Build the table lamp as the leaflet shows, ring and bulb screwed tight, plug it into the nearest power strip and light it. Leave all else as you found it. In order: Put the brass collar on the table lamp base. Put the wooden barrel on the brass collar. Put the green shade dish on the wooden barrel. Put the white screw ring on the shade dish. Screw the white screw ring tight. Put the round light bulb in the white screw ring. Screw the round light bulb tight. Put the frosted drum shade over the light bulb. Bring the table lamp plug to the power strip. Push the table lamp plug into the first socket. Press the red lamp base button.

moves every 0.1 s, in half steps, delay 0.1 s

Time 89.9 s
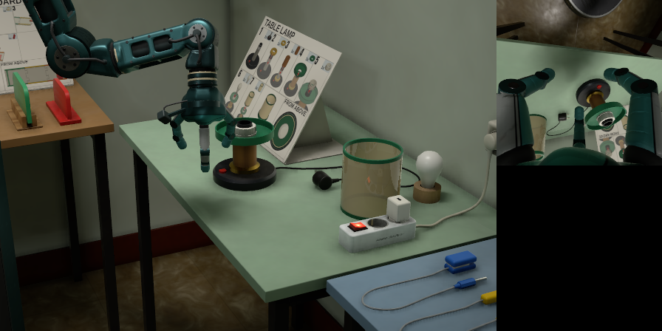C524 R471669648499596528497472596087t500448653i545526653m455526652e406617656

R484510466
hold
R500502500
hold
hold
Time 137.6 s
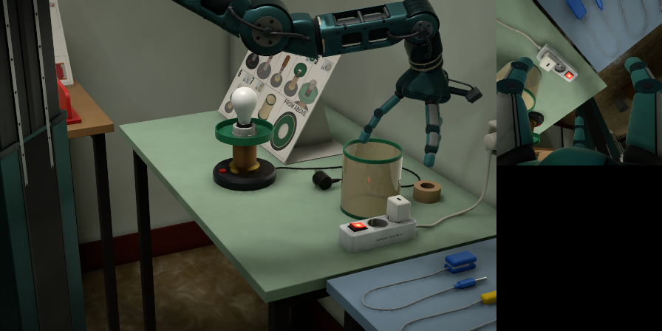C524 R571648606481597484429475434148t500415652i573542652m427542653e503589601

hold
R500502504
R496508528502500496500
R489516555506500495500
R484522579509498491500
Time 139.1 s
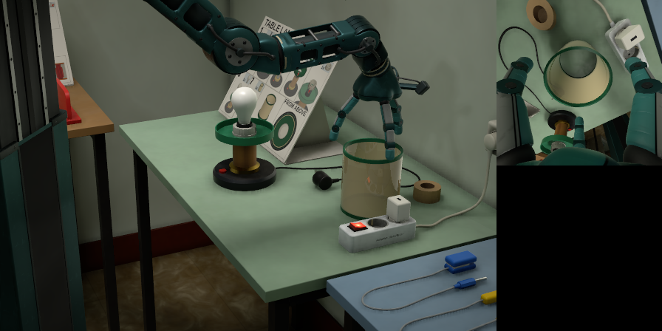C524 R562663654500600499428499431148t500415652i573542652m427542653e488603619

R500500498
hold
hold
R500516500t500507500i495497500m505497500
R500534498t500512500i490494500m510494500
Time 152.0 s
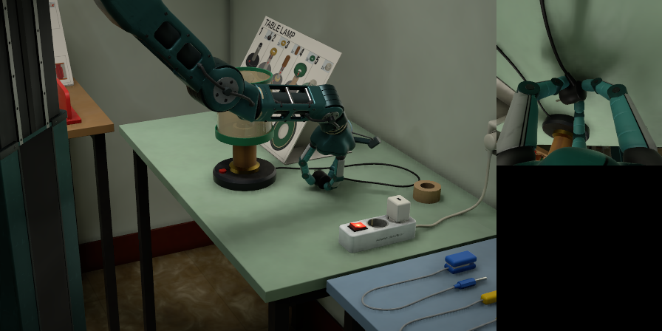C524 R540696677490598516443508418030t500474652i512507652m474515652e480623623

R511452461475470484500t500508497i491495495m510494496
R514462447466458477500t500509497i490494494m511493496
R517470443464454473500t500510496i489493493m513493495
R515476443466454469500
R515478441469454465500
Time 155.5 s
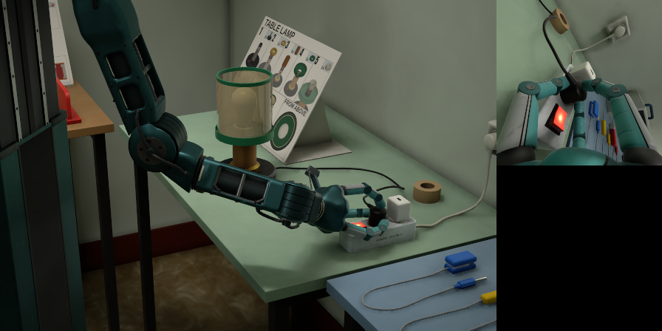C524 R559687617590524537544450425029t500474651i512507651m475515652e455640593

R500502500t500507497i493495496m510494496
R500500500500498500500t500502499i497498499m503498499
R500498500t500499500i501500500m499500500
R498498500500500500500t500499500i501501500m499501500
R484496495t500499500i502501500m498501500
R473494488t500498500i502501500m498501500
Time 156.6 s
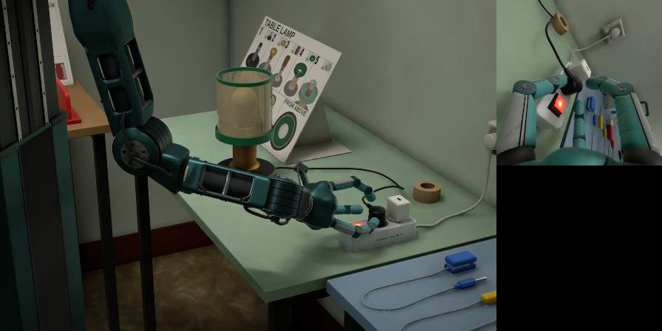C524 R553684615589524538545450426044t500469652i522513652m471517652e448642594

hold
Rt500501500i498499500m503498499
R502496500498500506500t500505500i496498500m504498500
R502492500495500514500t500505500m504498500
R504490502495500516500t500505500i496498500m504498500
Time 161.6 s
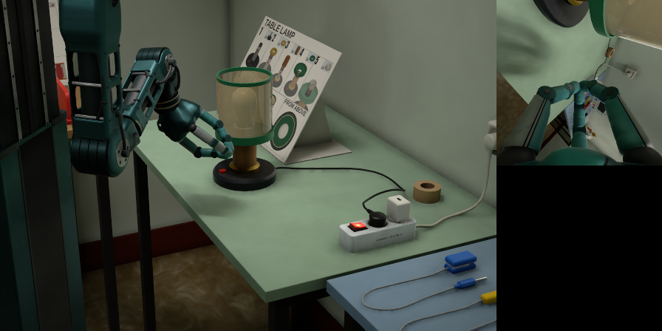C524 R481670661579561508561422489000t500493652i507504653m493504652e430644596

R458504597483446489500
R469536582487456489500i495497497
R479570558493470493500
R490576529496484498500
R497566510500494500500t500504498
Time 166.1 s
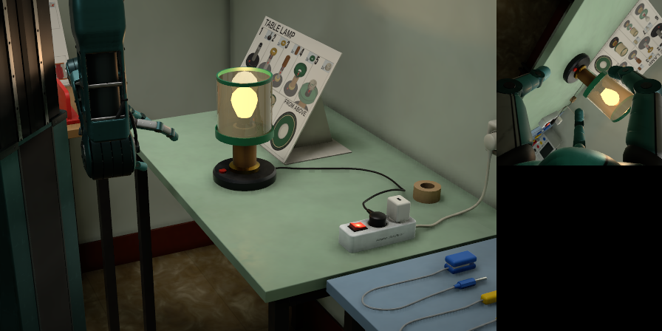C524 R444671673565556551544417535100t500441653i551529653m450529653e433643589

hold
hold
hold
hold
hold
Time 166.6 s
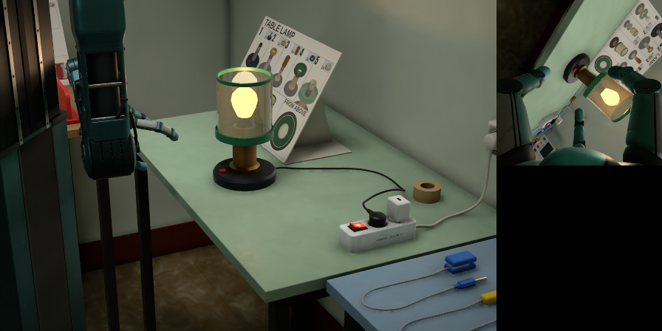C524 R444671673565556551544417535100t500441653i551529653m450529653e433643589

hold
hold
hold
hold
hold
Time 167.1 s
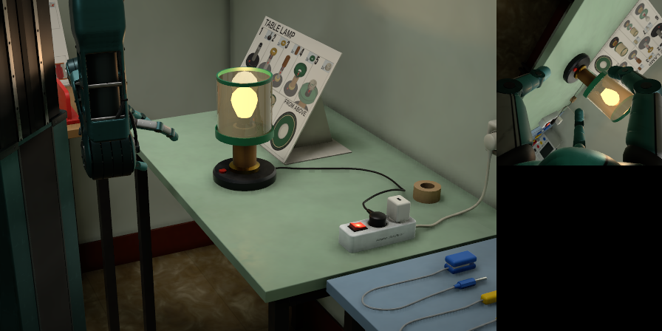C524 R444671673565556551544417535100t500441653i551529653m450529653e433643589

done
